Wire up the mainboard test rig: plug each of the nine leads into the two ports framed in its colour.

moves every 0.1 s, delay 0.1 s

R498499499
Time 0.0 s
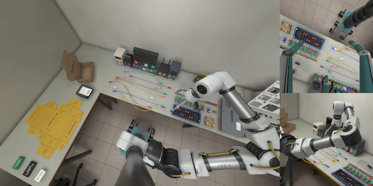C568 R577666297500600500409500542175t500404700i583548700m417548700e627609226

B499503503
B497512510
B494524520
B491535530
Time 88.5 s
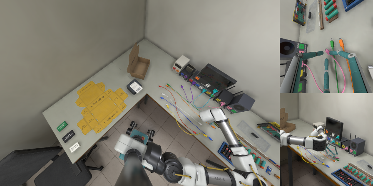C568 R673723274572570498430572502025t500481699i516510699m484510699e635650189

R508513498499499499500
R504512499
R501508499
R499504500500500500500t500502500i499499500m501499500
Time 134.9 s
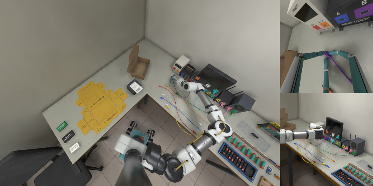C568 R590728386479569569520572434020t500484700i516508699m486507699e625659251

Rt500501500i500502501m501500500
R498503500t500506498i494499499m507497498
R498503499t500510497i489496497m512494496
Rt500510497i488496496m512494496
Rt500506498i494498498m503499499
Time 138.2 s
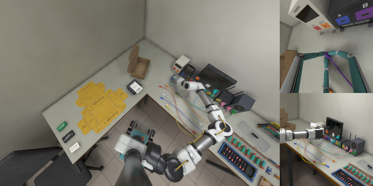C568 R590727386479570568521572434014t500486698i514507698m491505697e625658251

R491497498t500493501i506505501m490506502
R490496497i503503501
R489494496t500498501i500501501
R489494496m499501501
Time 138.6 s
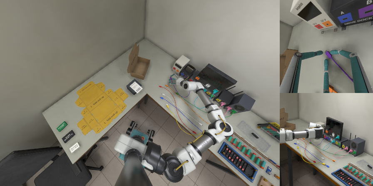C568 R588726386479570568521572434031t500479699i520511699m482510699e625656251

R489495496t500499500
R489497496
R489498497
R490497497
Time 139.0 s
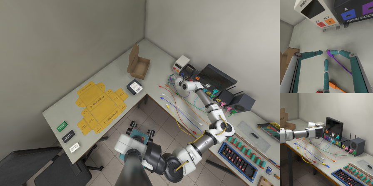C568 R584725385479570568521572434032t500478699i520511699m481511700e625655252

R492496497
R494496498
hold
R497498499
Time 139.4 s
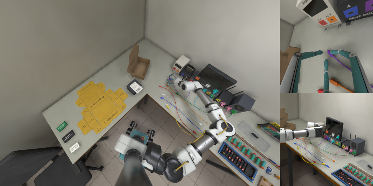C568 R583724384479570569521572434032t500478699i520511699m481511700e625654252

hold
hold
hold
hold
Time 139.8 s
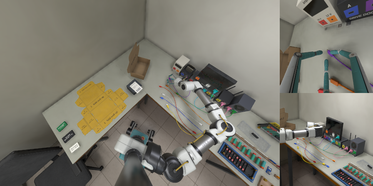C568 R583724384479570568521572434032t500478699i520511699m481511700e625654252

hold
hold
R503497494497500499500t500504500i497498500m504498500
R507497490494499498500t500505500i496498500m505497500
R509500488492498498500t500505500i496498500m505497500
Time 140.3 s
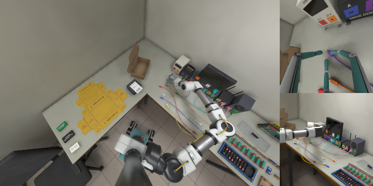C568 R583724383479571567522571432027t500480699i518510699m483510700e625653251

R508504489493498498500t500504500i496498500
R505508493495499499500t500503499i496498499m504498498
R502510496t500508497i490494496m510494496
R500508498t500504500i497498500m503498500
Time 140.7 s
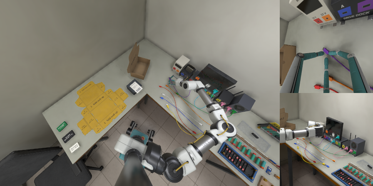C568 R586726380479576562524565428015t500486699i512507699m489507698e625653251

R499506499m500500502
Rt500501502i500500503m500500503
R499502499t500503501i499500502m503498501
Rt500504500i497500501m505498500
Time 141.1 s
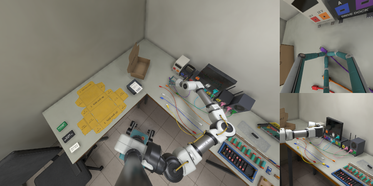C568 R586728380479576561524565428005t500490700i508503699m492504700e625654251

R497502500t500505500i496499501m505497500
R493501505500499499500t500505500i496500501m505497500
R488500510t500506499i496500500m506497499
R483499516499498500500t500508499i494499500m506497499
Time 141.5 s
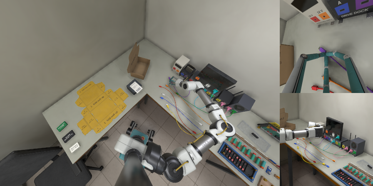C568 R586728381479576561524565428000t500493701i506501700m495502701e624654253

R479498521499497500500t500508499
R475497525500495500500i493498499
R472497528500494499500t500509497i491497497m510494496
R470498529500493500500t500515494i484492493m518489492
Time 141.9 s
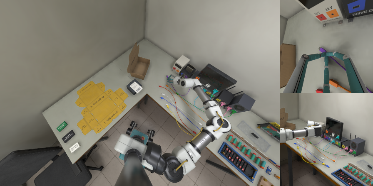C568 R579728388477577560527564428000t500495702i505502701m495503702e619656261

R470498530500493500500t500521490i477487488m525485487
R472499527500493500500t500521490i475486487m526484486e475510528
R475499525501494500500t500521491
R478500521501495500500
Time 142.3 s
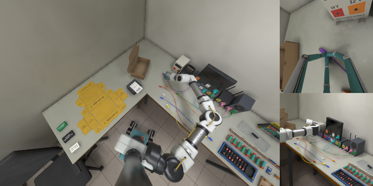C568 R570728397472577558533564431000t500497700i505502701m497504701e611658270

R480501518501496500500
R483502515
R486503512500498500500t500520492i476487488m524484487
R491503508t500512494i483491492m516489491
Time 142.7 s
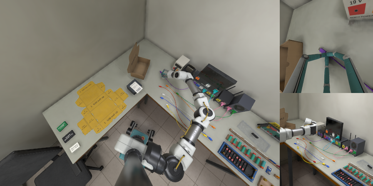C568 R564728403469576557536565433000t500497700i505502700m497504701e606661276

Rt500498498i498500497m501498496
R497502501t500489499i508506499m490504498
Rt500490499i510508500m489506499
Rt500493500i511509502
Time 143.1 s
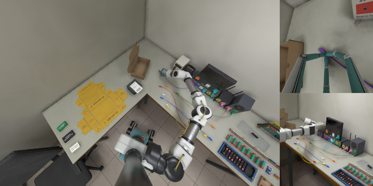C568 R563729405469576556536564433006t500488699i507502698m492504698e605661277

Ri509508502m493505502
Ri507507502
Ri506507502m495505502
Ri505507502m495505502
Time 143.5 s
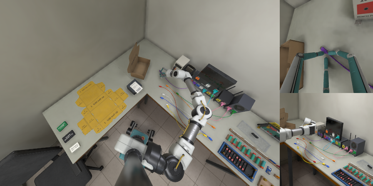C568 R563728405469576557536565433017t500484699i514506698m487506698e605661277

Rt500498500i506508502m494506502
R500498499
R500495499t500498500i507509502m493507502
R500491498503500501500i506509502m493507502
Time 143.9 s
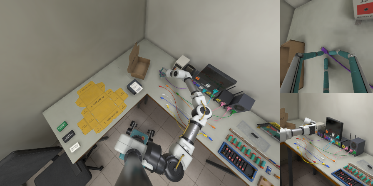C568 R563728405469576557536565433025t500482699i517510699m483509699e605661277

R500488497505500502500i505507503
R500486496507500503500i503504502m498502501
R499485495507500504500i499498500m503497499
R498489496506500503500i495494499m505496499
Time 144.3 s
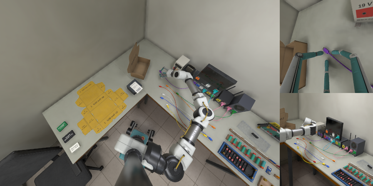C568 R563724404466572561534570437033t500482699i522516701m480513701e608661273

Ri495494498
hold
hold
hold
R497500507500501500500
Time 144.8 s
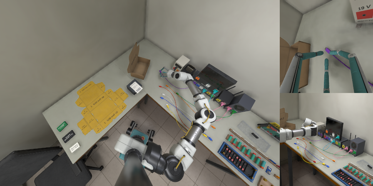C568 R562722404465569563533572439025t500482699i517510699m483510700e610662272

R495503514
R494508517499502500500
R494512515
R496513509500502500500
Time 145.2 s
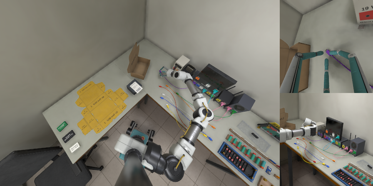C568 R562724408466570563532572438025t500482699i517510699m483510700e605664276

R497513504
R499509501
Rt500502500i498499500m503498499
R498503500500500499500t500504500i496498500m505498500
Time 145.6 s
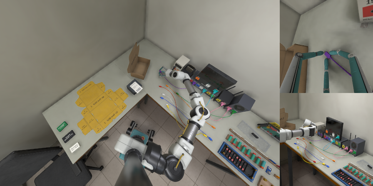C568 R561728410467569564531572438024t500482699i516509699m484509699e604666277

Rt500504500
Rt500504501i497499501m503499501
Rt500501499i497500499m503500499
Rt500505498i492498497m508497497
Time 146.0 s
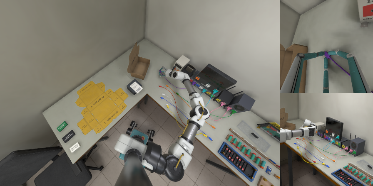C568 R561728410467569564532572438015t500487700i514505699m488505700e604666277

Rt500508496i487495495m513495495
R499499499t500508497i486495495m514494495
R499497499
R499493499m514496495
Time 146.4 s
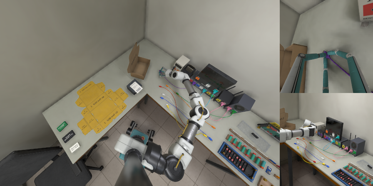C568 R561729410467570564532572438007t500495696i512503698m489502698e604666277

R499490499
R498487499m514497495
R498485499
R498482499i486496495
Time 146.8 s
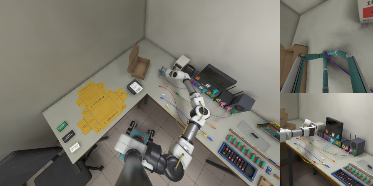C568 R561726410467570564532572438007t500495696i512503698m489502698e604664277

R499482499
R499486499
hold
hold
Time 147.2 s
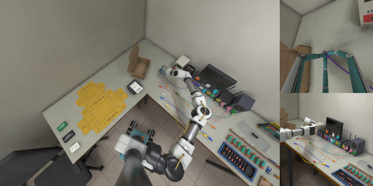C568 R561721410467570564532572438007t500495696i512503698m489502698e605662277

hold
hold
R503496494499502500500
R508494489498505500500
R514491483496509500500
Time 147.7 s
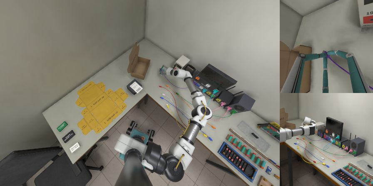C568 R562721409468570564531571437007t500495696i512503698m489502698e606660275

R518490479494512499500
R520488476493516499500
R522488473492520499500e511458488
R523488473493522499500
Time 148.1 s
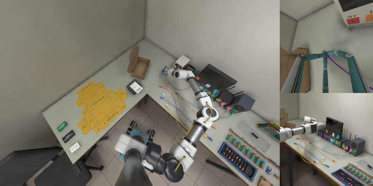C568 R568718403477574563522567429007t500495696i512503698m489502698e611650271

R523489473493524499500
R522490475494524498500
R521491476495525498500
R521493477496525498500i486497496
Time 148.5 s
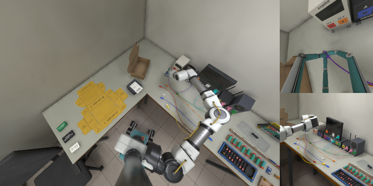C568 R577715394495578562503562422007t500495696i512503698m489502698e612635268

R521494478497526498500
R522496479499526498500m514498495
R522497479500526497500i486497495
R523500479502525497500
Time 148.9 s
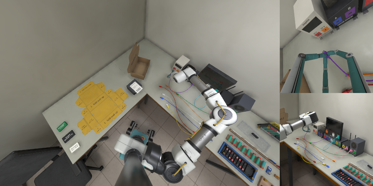C568 R586714387514580559481560422007t500495696i512503698m489502698e610626267

R525502480503525497500
R528505481504525497500
R530506483505524497500e494495504
R533508485506523496500e495499505
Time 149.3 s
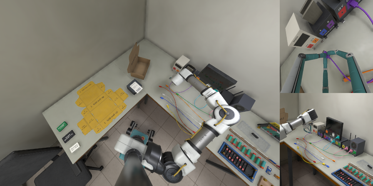C568 R596715380532577555462564433006t500495696i512503698m489502698e608622267

R535509489506520496500e499508505
R534510494505515497500e507519501
R533509499503510498500
R530507502502506499500
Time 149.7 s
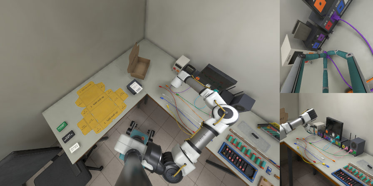C568 R609718376546572551452569446006t500495696i512503698m489502698e609625267

R526506505
R520506506
R516504506
R510502503
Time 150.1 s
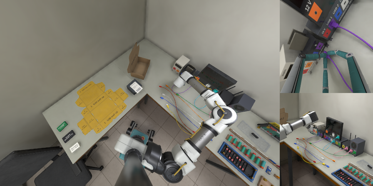C568 R618721379548572550450570448006t500495696i512503698m489502698e611629267

hold
hold
R499498500
hold
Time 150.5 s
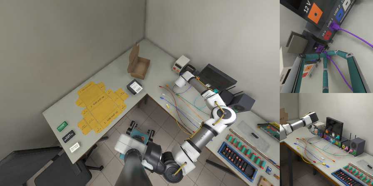C568 R620722379549572550450570448006t500495696i512503698m489502698e611629267

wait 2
R501497503
R504495506
R506495508
R506496507
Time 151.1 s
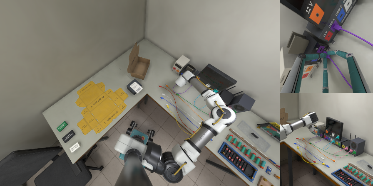C568 R621721381549572550450570449006t500495696i512503698m489502698e611630268

R505497506
R504498505i485498495
hold
Ri486497495
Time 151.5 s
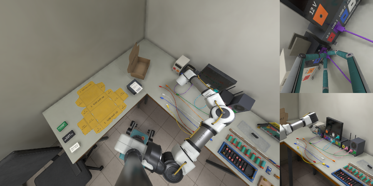C568 R623720383548572550450570448006t500496695i512504698m488502698e611631268

Ri486495495m515497495
hold
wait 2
R501498500
Rm515498495
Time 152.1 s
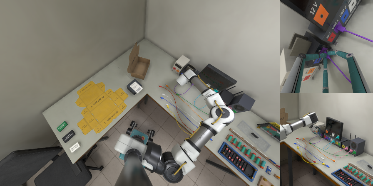C568 R623720383548572550450570448006t500496695i512504698m488502698e611631268

R501497499
hold
hold
R500499500
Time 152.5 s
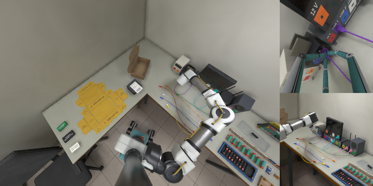C568 R623720383548572550450570448006t500496695i512503698m489503698e611630268

R499501501m515497495
R499502501
R499502501
hold
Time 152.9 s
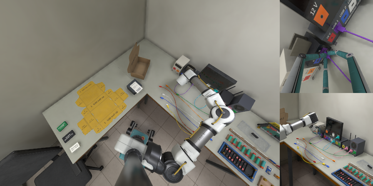C568 R623720383548572550450570448006t500496695i512504698m489503698e611631268

R500498500
hold
hold
R502498502
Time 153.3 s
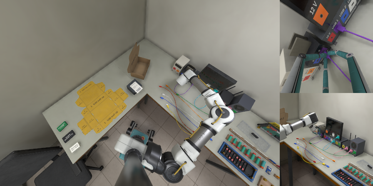C568 R623720383548572550450570448006t500496695i512504698m489503698e611631268

R504498503
R505499504
R507499505i486494495
R508499506i486495495m514495495
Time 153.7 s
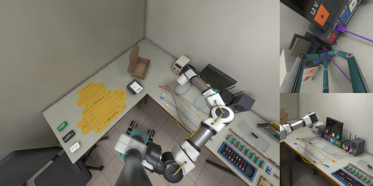C568 R624720384548572550450569448006t500496695i512505698m489504698e611631269

R509498507
R509498508
R510498508
hold
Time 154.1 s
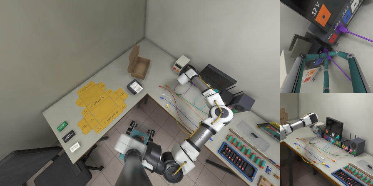C568 R625720385548572550450569448009t500496695i511509698m488507699e611632270

R509499505501500499500
hold
Ri487490496
R499500500500500500500
